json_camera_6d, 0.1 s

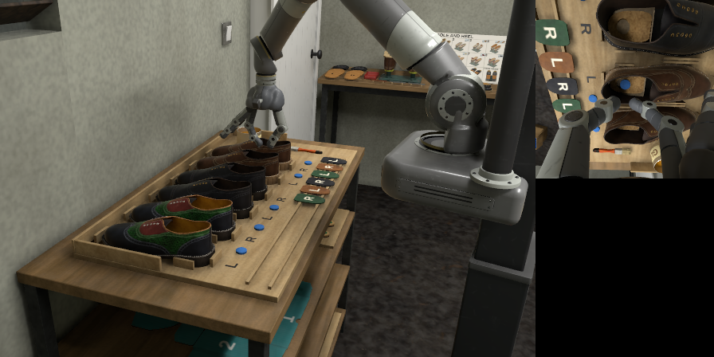R -9 -117 1572, -2 92 38, -94 -14 30, 14, tips 0 -19 176, 30 125 157, 0 18 178, -30 125 157. Base. Camera 641, 2 -92 -39
{"arm": {"position": [-0.009, -0.117, 1.572], "rotation": [-0.337, 0.357, -0.871, -0.941, -0.145, 0.305], "gripper": 0.014, "thumb": [0.000, -0.019, 0.176], "index": [0.030, 0.125, 0.157], "middle": [0.000, 0.018, 0.178], "ring": [-0.030, 0.125, 0.157]}, "base": [0.000, 0.000, 0.000]}

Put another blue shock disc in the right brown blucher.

{"arm": {"position": [0.020, -0.138, 1.591], "rotation": [-0.400, 0.346, -0.849, -0.917, -0.168, 0.363], "gripper": 0.014, "thumb": [0.000, -0.019, 0.176], "index": [0.030, 0.124, 0.157], "middle": [0.000, 0.018, 0.178], "ring": [-0.030, 0.125, 0.157]}, "base": [0.000, 0.000, 0.000]}
